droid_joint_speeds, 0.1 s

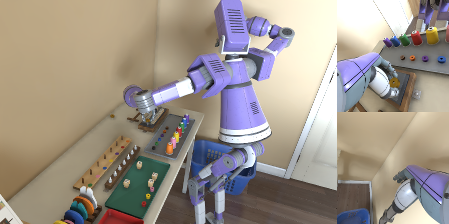R joints 23 114 18 111 102 -64 29, 452 -355 441, 0 0 -100, 100 0 0, 96, tips 15 -12 123, 21 106 124, 4 106 125, -13 107 122. L joints 57 68 -54 93 109 -71 -89, 386 297 67, 0 0 -100, 15 99 0, 24, tips 11 -27 124, 24 -65 125, 6 -65 125, -10 -43 56. Torso joints 462. Base. Camera -760 1061 893, 68 -55 -48, -59 -80 8

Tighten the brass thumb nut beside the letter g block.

[0.00, -0.01, 0.00, -0.01, 0.00, 0.00, -0.01, 0.00, 0.000, 0.000, 0.000, 0.000, 0.000, 0.000, 0.000, 0.000, 0.000, 0.000, 0.000, 0.000, -0.37, 0.40, 0.08, 0.49, -0.05, 1.05, 1.10, 0.71, -0.004, 0.016, 0.000, 0.000, -0.010, 0.000, 0.000, -0.009, 0.000, 0.000, 0.000, 0.000, 0.000, 0.000, 0.000, 0.00]
